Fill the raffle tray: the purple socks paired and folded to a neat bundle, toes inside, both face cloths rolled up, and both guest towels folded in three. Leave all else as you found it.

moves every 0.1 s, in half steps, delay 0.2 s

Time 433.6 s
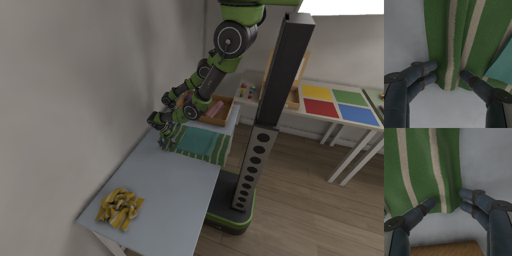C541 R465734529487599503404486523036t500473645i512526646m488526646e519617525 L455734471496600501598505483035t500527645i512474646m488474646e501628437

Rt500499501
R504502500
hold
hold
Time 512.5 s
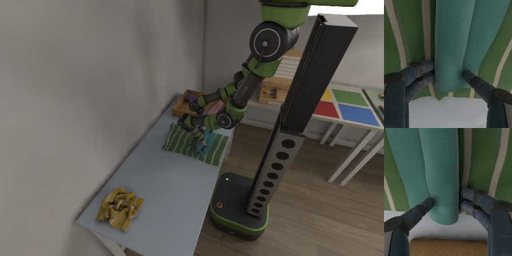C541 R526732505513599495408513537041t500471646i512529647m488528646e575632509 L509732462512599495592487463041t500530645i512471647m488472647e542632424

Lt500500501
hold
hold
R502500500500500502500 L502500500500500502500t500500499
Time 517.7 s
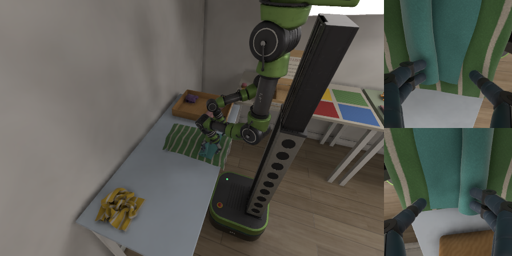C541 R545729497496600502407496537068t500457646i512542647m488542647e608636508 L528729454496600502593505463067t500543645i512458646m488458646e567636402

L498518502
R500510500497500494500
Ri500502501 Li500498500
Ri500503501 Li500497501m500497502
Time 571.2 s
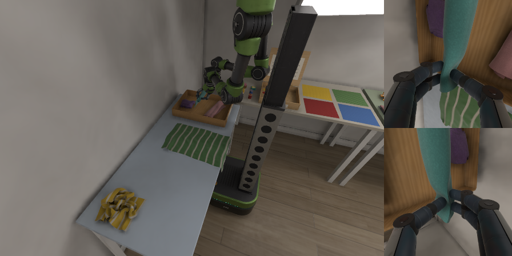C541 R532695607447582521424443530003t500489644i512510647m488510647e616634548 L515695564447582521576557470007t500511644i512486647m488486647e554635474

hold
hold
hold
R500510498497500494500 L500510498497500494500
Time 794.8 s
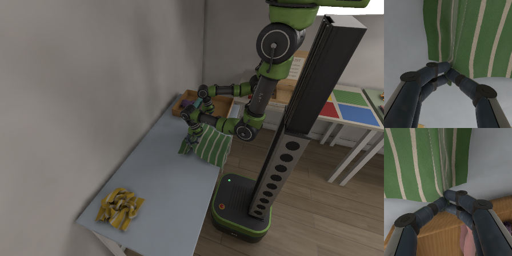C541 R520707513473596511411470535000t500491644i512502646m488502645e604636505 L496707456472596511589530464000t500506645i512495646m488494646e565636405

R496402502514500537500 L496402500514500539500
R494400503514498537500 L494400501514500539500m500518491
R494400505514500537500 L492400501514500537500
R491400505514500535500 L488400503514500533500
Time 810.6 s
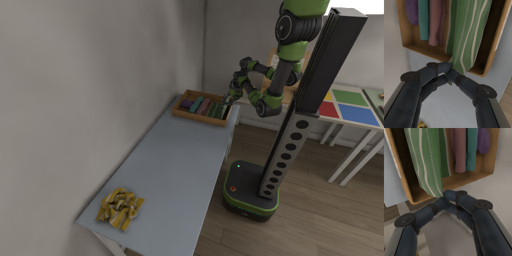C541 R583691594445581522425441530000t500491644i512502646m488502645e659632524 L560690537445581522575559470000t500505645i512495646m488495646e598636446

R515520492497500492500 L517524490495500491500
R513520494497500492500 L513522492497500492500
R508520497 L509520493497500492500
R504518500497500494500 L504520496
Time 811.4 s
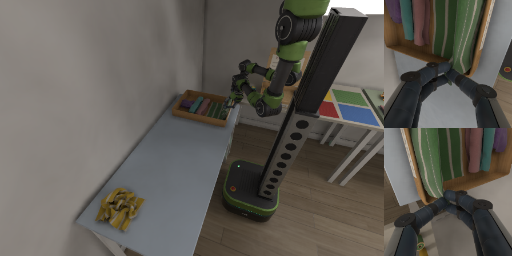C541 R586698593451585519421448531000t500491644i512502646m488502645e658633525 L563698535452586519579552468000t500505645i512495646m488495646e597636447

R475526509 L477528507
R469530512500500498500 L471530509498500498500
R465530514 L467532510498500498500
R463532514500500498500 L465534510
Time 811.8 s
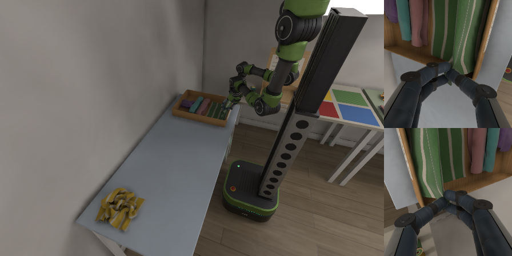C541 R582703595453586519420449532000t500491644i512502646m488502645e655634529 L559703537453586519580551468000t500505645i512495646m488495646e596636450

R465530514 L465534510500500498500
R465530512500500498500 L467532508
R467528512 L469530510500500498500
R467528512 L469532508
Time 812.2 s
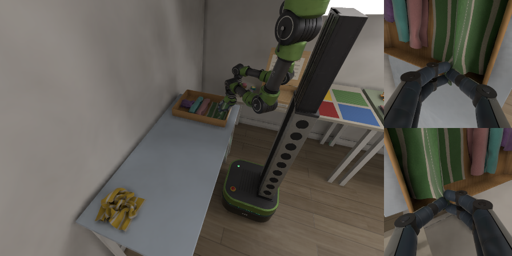C541 R576708597454587519419450532000t500491644i512502646m488502645e650635535 L553708540453587518580550468000t500505645i512495646m488495646e594636455

R469528512 L469532510500500498500
R467530512500500498500 L469532508
R467530514 L469530510500500498500
R467530512 L469530508498500498500
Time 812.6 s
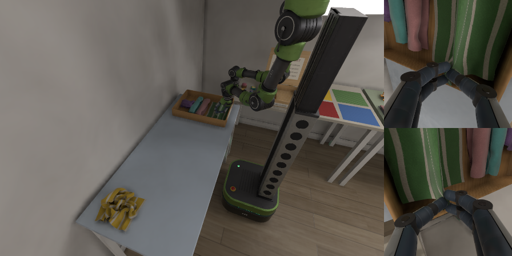C541 R571713599454587518419451532000t500491644i512502646m488502645e646636540 L548714542454587518581549468000t500505645i512495646m488495646e591635460

R467528512 L467530510
R467528512498500498500 L469532508498500498500
R467528514 L469532508500500496500
R465528514 L469530510
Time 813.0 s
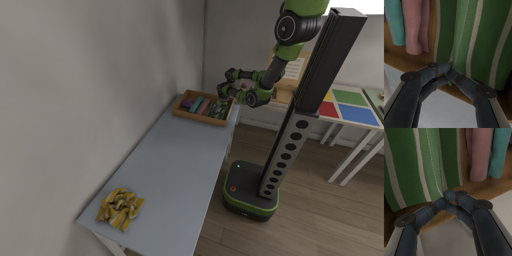C541 R565719601455588518418452532000t500491644i512502646m488502645e640637545 L542719544455588517581548467000t500505645i512495646m488495646e587633466

R467528512 L469528510
R469524512 L469526508
R471522511 L473524507
R473518509 L474522505
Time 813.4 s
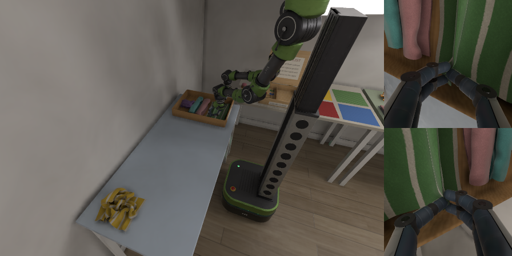C541 R559724604456588517418453533000t500491644i512502646m488502645e633636550 L537724546456588517582547467000t500505645i512495646m488495646e583630473

R479514506 L478516504
R485510506 L484512502
R490506503
L498502496
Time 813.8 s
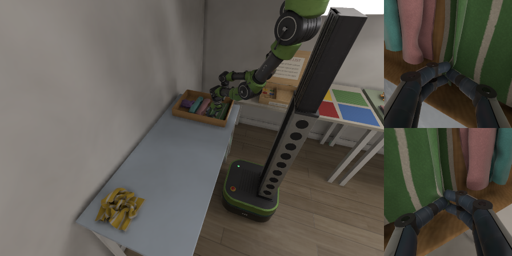C541 R555727605456588517418453533000t500491644i512502646m488502645e629636553 L533727548456588517582547467000t500505645i512495646m488495646e579628478

hold
hold
hold
R504498500 L504500496 B501500500
R508498497 L507500495 B503500500
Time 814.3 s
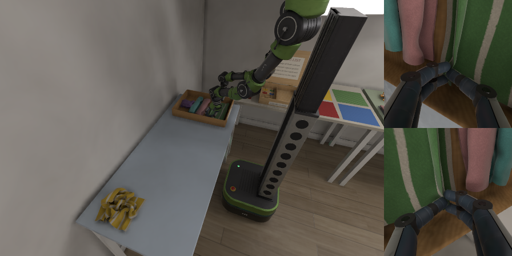C541 R555728606456588517418453533000t500491644i512502646m488502645e628635554 L532728548456588517582547467000t500505645i512495646m488495646e579627478

R512498497 L513500492 B505500500
R515498494 L517502490 B507500500
R519498494 L521502490 B509501500
R525498491 L525500489 B510501500
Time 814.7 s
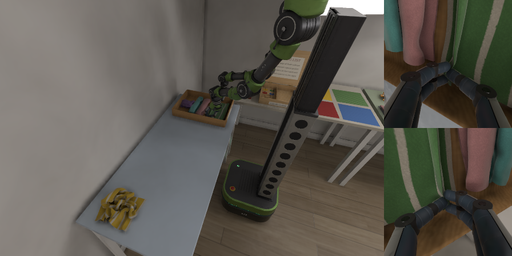C541 R555728606456588517418453533000t500491644i512502646m488502645e628636553 L532728548456588517582547467000t500505645i512495646m488495646e578628478

R529498491 L529500487 B512501500
R533496488 L534500484 B513500500
R535498488 L536500484 B514501500
R537498488 L538500484 B515501500
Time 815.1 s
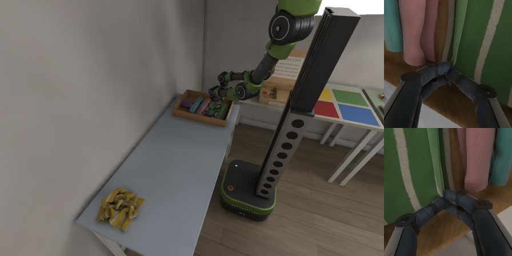C541 R554728606456588517418453533000t500491644i512502646m488502645e626636552 L531728548456588517582547467000t500505645i512495646m488495646e576630476

R539498488 L538500484 B516501500
R539498488 L540500483 B516501500
R539498488 L540500483 B515501500
R539498488 L540500483 B515501500
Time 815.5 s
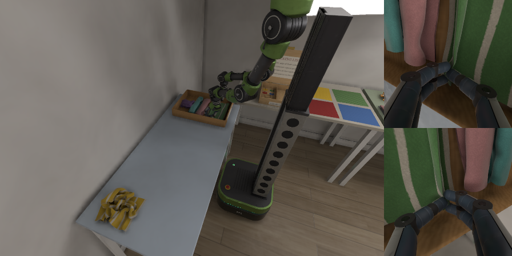C541 R554728606456588517418453533000t500491644i512502646m488502645e625636551 L531728549456588517582547467000t500505645i512495646m488495646e573632474

R541498487 L540500483 B515501500
R537498488 L538500484 B514501500
R535498488 L534500484 B513500500
R531498490 L533500486 B512500500
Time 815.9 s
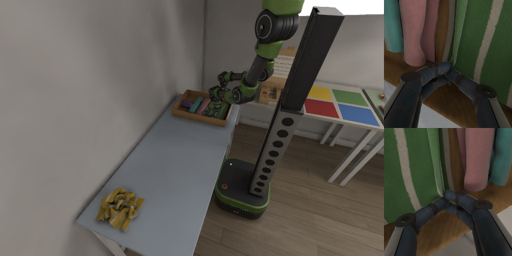C541 R554728606456588517418453533000t500491644i512502646m488502645e623636549 L531728548456588517582547467000t500505645i512495646m488495646e570633472

R529498491 L529500487 B510501500
R523498493 L525500489 B508501500
R519498492 L521500488 B507500500
R515498494 L517500490 B505500500
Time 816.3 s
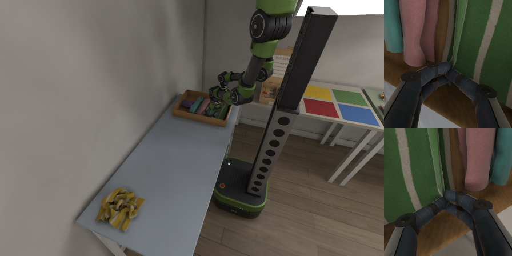C541 R554728606456588517418453533000t500491644i512502646m488502645e622636547 L531728549456588517582547467000t500505645i512495646m488495646e568634470

R510498497 L511500493 B503500500
hold
hold
hold
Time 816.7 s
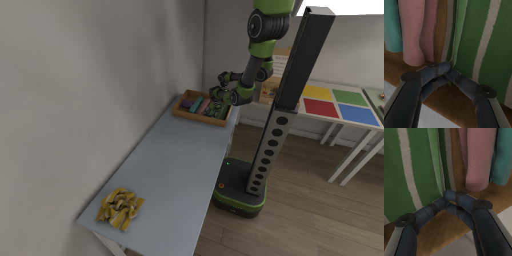C541 R555728606456588517418453533000t500491644i512502646m488502645e622636546 L532728548456588517582547467000t500505645i512495646m488495646e567634470

hold
hold
hold
R498500498497500494500 L498500498497500494500
R496500498494500487500 L496500500495500489500
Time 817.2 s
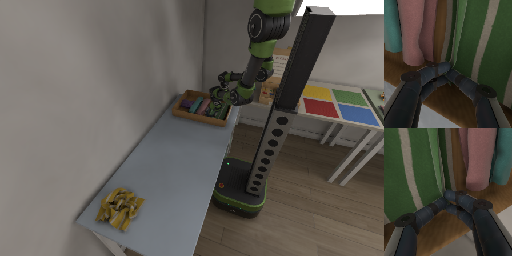C541 R555728606456588517418453533000t500491644i512502646m488502645e622636546 L532728548456588517582547467000t500505645i512495646m488495646e567634470

R490500499492500479500 L490500501492500479500
R486500502491500471500 L486500502489500471500
R482502504488500465500 L484502504488500465500
R482502504486500463500 L484502504486500463500
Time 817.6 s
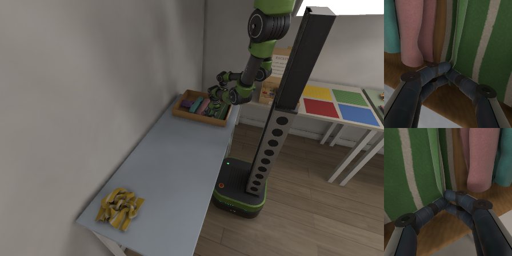C541 R554728606463592514415461534000t500491644i512502646m488502645e617636551 L531728548464592514585539466000t500505645i512495646m488494646e564633475

R482504504486500463500 L484504504486500463500
R482504504486500463500 L484504504486500465500
R485504506488500469500t500522488 L486504504488500469500
R484502504489500475500 L487506506491500475500
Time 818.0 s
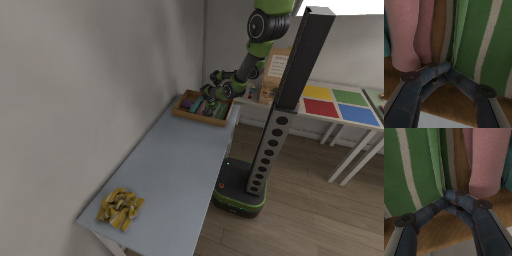C541 R552729606483598507409482536000t500492643i512502646m488502645e605636561 L529729549484598507591518463000t500505645i512495646m488494646e555627487

R486502504492500479500 L488504501494500481500
R488502503494500483500 L490500501499498488500
R490502503494500487500 L492498499503498494500
L496498496
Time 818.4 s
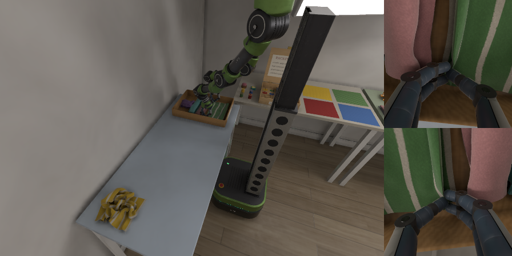C541 R549730607498600501407498537000t500492643i512502646m488502645e594633568 L527731551498600502593502463000t500505645i512495646m488494646e544617500

hold
hold
hold
hold
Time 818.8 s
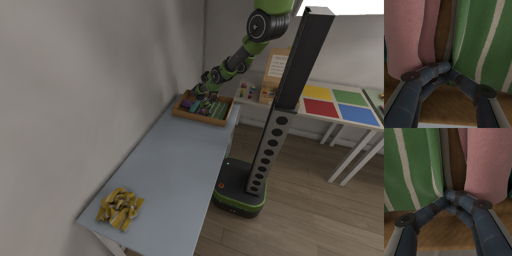C541 R548731608503600499407503537000t500492643i512502646m488502645e591632571 L526731551500600503593501464000t500505645i512495646m488494646e543616501

hold
hold
hold
hold
hold
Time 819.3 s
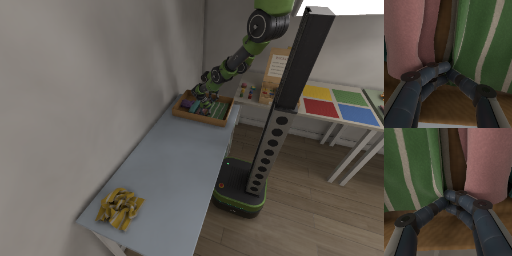C541 R548731608503600499407503537000t500492643i512502646m488502645e591632571 L526731551500600503593501464000t500505645i512495646m488494646e543616501

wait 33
R502498496505500506500t500519490i500484491m500487493 L502496498498500504500t500479487i500516492m500515492
R500496496508498513500t500505497i500498497m500500498 L502496500497502508500t500494495i500502497m500502497
R502496496508498519500t500490501i500513500m500515501 L504498500500502514500t500513500i500487500m500488500
R504496496508500521500t500484502i500520500m500519501 L504496498504502520500t500518501i500482501m500483501
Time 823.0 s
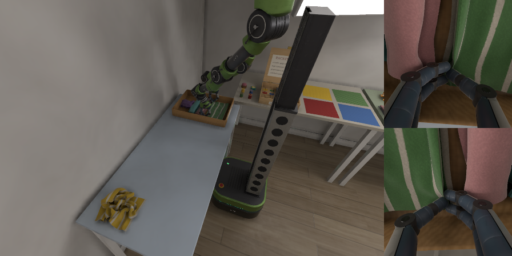C541 R548731608501600500407501537000t500492643i512502646m488502645e593633569 L526730551499600502593502464000t500505645i512495646m488494646e544617500

R506496495509500525500t500482503i500521501m500520502 L507496495509500525500t500520502i500482502m500482502
R506496495511500529500t500490502i500512501m500511501 L506494495511500529500t500511501i500490501m500490501
R506496495514500535500t500497500 L506494495514500535500t500504500i500497500m500497500
R506494495517500540500 L506494495517500540500
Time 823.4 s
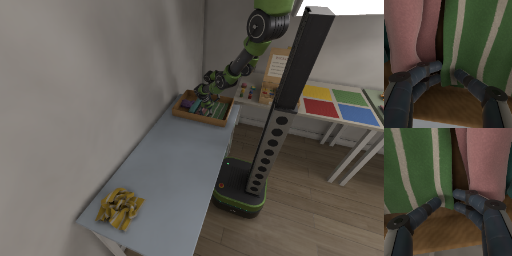C541 R548730608488599505408487536028t500476645i512522646m488521646e602635563 L526730551487599505592514463028t500523646i512478647m488478646e553626490

R506494495517500544500 L506496495517500542500
R506494495517500544500 L506494495517500544500
R504494498519500544500 L504494498517500544500
R502494498519500544500 L504496498519500544500
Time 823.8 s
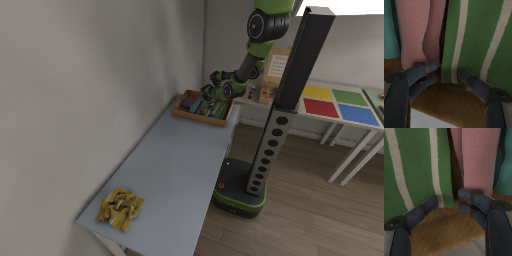C541 R548729607466593514414463534032t500475645i512524647m488524647e614637554 L526729551465593513586537466031t500525646i512477647m488476646e562632478

R502494498519500544500 L502496498519500544500
R502494498517500544500 L502496498517500542500
R498494500514500537500 L498494500514500537500
R492494503511500529500 L492494503513502529500
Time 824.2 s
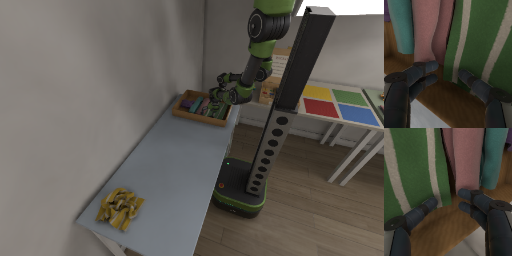C541 R548729607443579523426439529032t500475645i512524647m488524647e623636545 L526728551442579522573562471031t500525646i512477647m488476646e568635469

R485496506508500521500 L484496504508502521500
R481496506506500515500 L479496508506502515500
R477496507505500509500 L477496509503500510500
R479496506 L479496506
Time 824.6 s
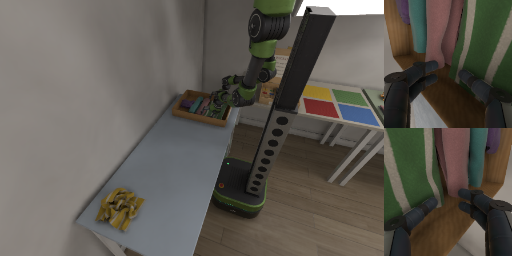C541 R546728608431567527438426524032t500475645i512524647m488524647e625635542 L524727552431567527562575475031t500525646i512477647m488476646e569635468

R486498504 L486496504
L494498501
hold
hold
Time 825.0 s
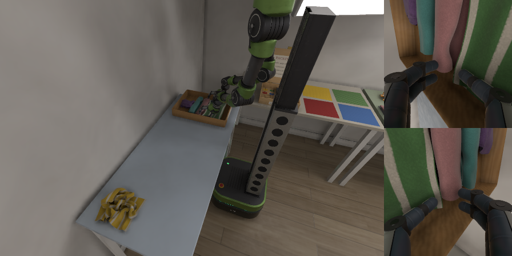C541 R543727610429565528440424523032t500475645i512524647m488524647e624636544 L520727553429564528559577476031t500525646i512477647m488476646e569635469

hold
hold
R500486500498500498500 L500488498500500496500
R498472500495500493500 L498476500499500490500
R500454498492500485500 L500458498496500482500
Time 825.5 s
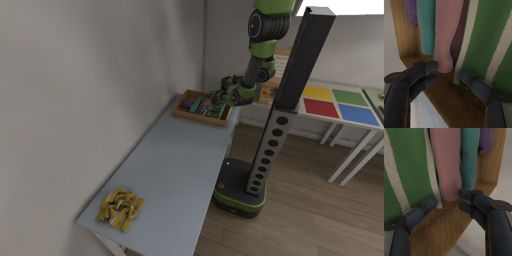C541 R543727610429565528440424523032t500475645i512524647m488524647e624636544 L520727553429564528560577476031t500525646i512477647m488476646e569635469

R502442498489500475500 L502442498491500475500
R506428495488500469500 L506428497488500469500
R508420497486500465500 L508420497486500465500
R511422495486500463500 L511422495486500463500
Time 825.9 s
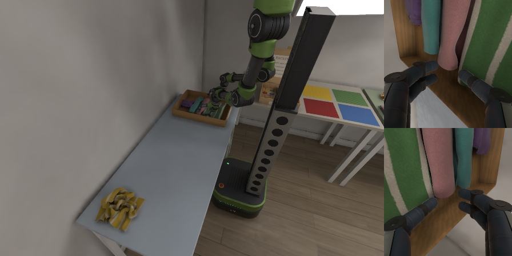C541 R543720610436573525432431527032t500475645i512524647m488524647e624636544 L520720553436573526568569473031t500525646i512477647m488476646e568635467

R515428494486500463500 L515428492486500463500
R513452494491500473500 L511450495489500473500
R507472495 L507474495
R504490496497500494500
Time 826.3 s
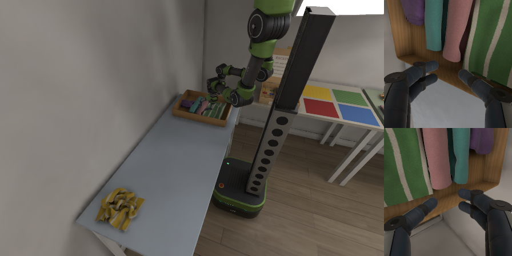C541 R545707609453586519420449532032t500475645i512524647m488524647e621636548 L522707552453586519580551468031t500525646i512477647m488476646e566635468

hold
hold
hold
B500502500
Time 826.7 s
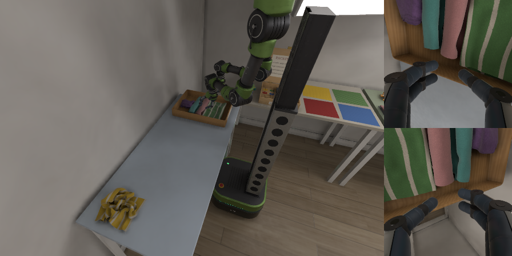C541 R545705609456588517418453533032t500475645i512524647m488524647e620636549 L523706552457588518582547467031t500525646i512477647m488476646e566634469

B501507500
B502514500
B503521500
B504528500
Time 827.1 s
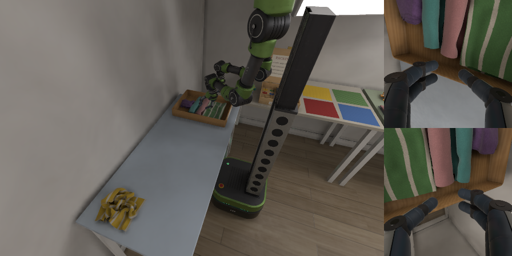C541 R545706607456588517418453533032t500475645i512524647m488524647e619636546 L522706551456588517582547467031t500525646i512477647m488476646e564634466

B505536500
B506542499
B507547499
B508552500
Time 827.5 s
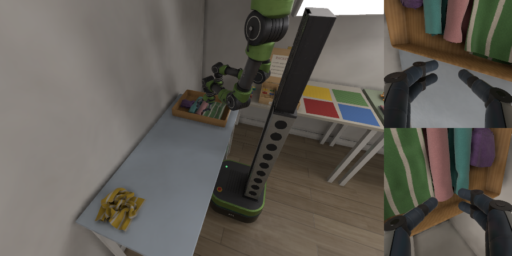C541 R538706595456588517418453533032t500475645i512524647m488524647e611636533 L515706538456588517582547467031t500525646i512477647m488476646e557635453

B508557500
B509561500
B509565500
B510567499
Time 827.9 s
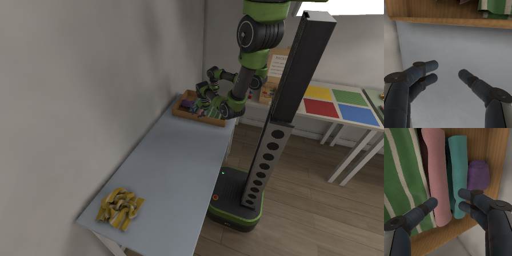C541 R526706574456588517418453533032t500475645i512524647m488524647e598636511 L503706518456588517582547467031t500525646i512477647m488476646e544634432

B510569499
B510570500
B510570500
B510569499
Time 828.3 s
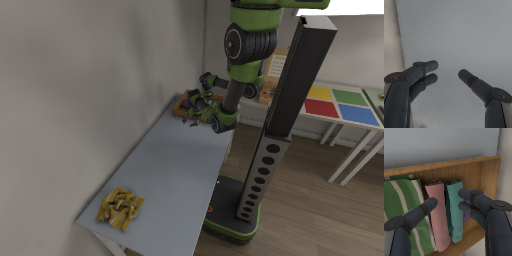C541 R511705548456588517418453533032t500475645i512524647m488524647e583636484 L488706491457588518582547467031t500525646i512477647m488476646e529634405

B510568499
B509566500
B509563500
B509559499
